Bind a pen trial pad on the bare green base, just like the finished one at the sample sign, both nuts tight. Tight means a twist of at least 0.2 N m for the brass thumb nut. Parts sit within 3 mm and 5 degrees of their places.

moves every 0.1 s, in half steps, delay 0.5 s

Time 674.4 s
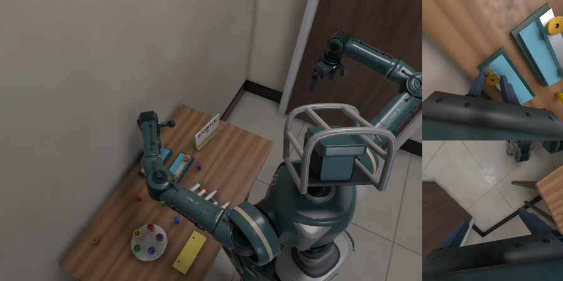C556 R614731471500600501417500444110e669685420 L439781427501600500537500407034e456717354

L500502500500478500500
L500500500500496500500
hold
hold
L500500500500548500479
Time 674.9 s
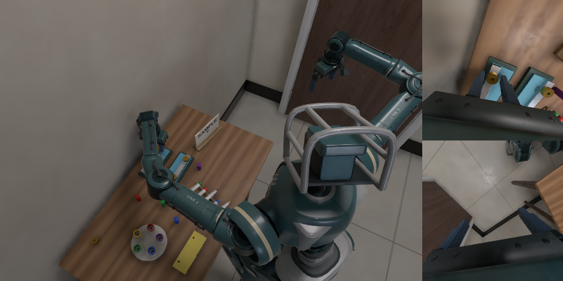C556 R614731471500600501417500444110e670685420 L439781427501600500598499481034e456716354

L500500500500596500500
Re498500500 L500500500502612502500e500498500
L500500500502614502500
L500500500502614502500
L500500500502614502500
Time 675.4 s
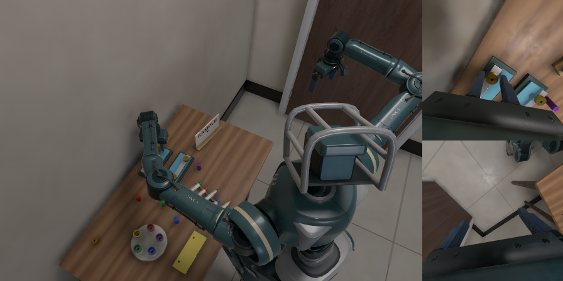C556 R614731471500600501417500444110e670685420 L439781427501600501596499472032e456717354

Re500500500 L500500500502614502500e500498500
L500500500502614502500
L500500500502612502500
L500500500502614500500
L500500500500614500500e500496500
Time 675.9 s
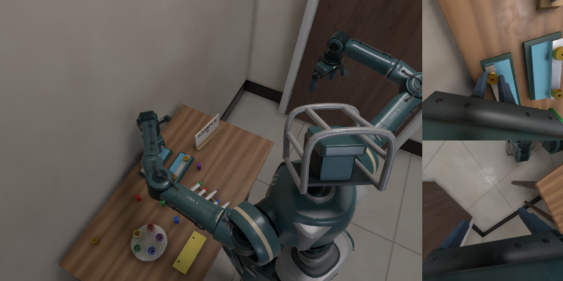C556 R614731471500600501417500444110e669685420 L439781427501600500532500405024e456718354

L500500500502608502500
L500500500502580500500
L500500500500554500500
L500500500500540500500
L500500500500538500500
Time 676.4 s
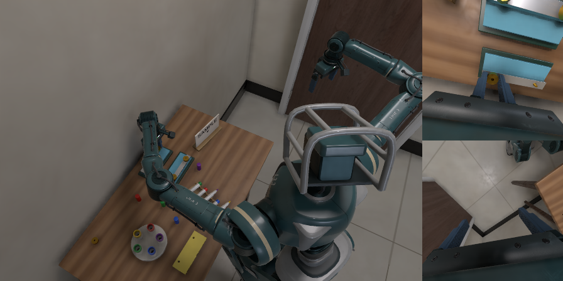C556 R614731471500600501417500444110e669685420 L439781427501600500432501427024e456717354

L500500500500538502500
L500500500502542502500
L500500500502568500500
L500500500502596502500e498496500
L502500500502610502500
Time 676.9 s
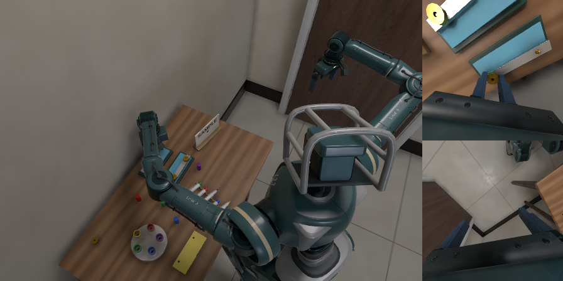C556 R614731471500600501417500444110e669685420 L439781427501600500402501480024e455718354

L502500500502614502500
L502500500502614502500
L502500500502606502500e498498498
L502500500502566502500
hold
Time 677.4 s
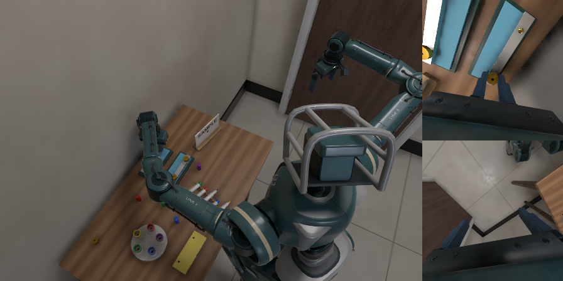C556 R614731471500600501417500444110e669685420 L439781427501600501410500544024e455718354

L502498500500504500500
hold
hold
L502498500500452500510
L502498500500404498500
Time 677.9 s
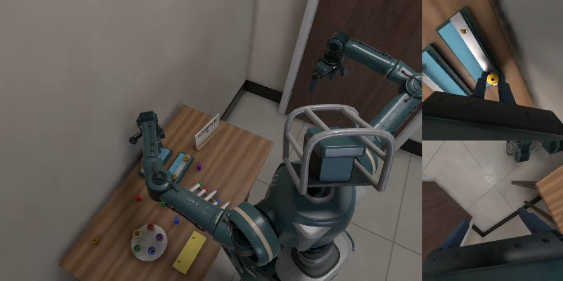C556 R614731471500600501417500444110e669685420 L439781427501600501472500596024e455718354

L502500500500388498500e498494500
L498502500498386498500
L498500500498386498500
L500500500498386498500
L500500500498386500500
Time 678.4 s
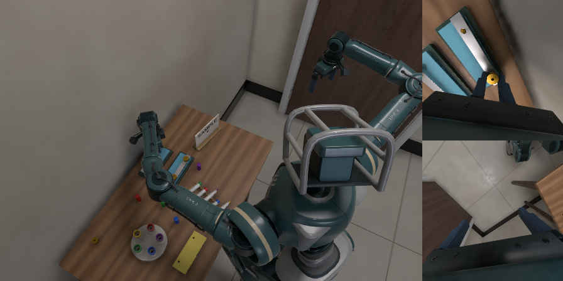C556 R614731471500600501417500444110e669685420 L439781427500600501451499587029e455719353

L500500500498386500500e502494500
L500500500500388498500
L500498500500388498500
L500502500498388498500e502498502
L500500500498388500500
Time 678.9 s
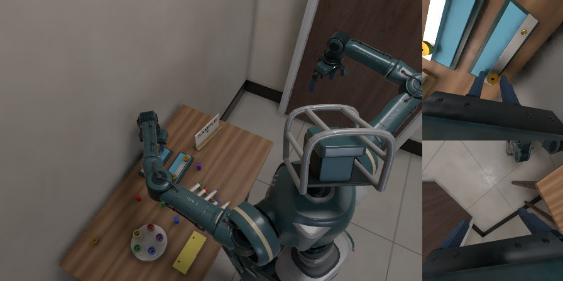C556 R614731471500600501417500444110e669685420 L439781427501600501400501498034e456719354

L500498500500386500500
L502500500500386498500e498496500
L500500500500386498500
L500500500500388498500
L500500500498388498500
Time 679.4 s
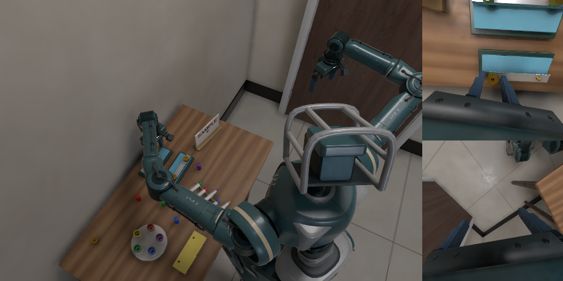C556 R614731471500600501417500444110e669685420 L439781427501600500453500412034e456717354

L500500500498388498500e500494502
L500500500500386500500
L500500500500394500500
L500502500500434498500
L500500500
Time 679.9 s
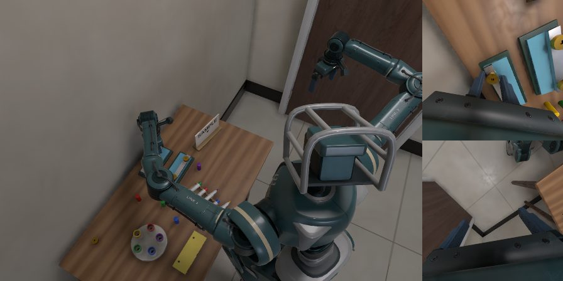C556 R614731471500600501417500444110e669685420 L439781427501600501555500417034e456717354

L500500500500496500500
hold
L500500500
L500500500500508500479
Re500500498 L500500500500548500500e502496502
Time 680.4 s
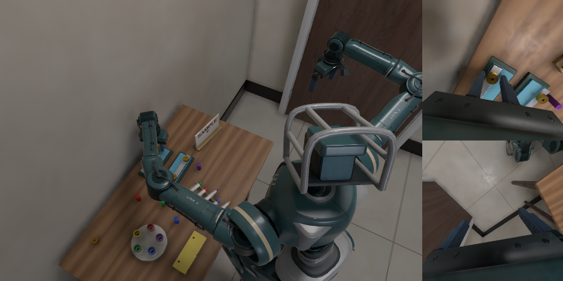C556 R614731471500600501417500444110e669685420 L439781427501600501599499484034e455717354

L500500500500590502500
L500500500500610502500
L500500500500614502500
L500500500502614502500e498500500
L500500500502614502500
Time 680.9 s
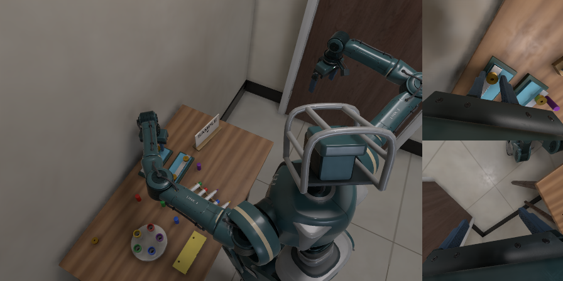C556 R614731471500600501417500444110e669685420 L439781427501600501598499478025e456717354

L500500500502614502500
L500500500502608500500e498500498
L500500500502580500500
L500500500502552500500
L500500500502540500500
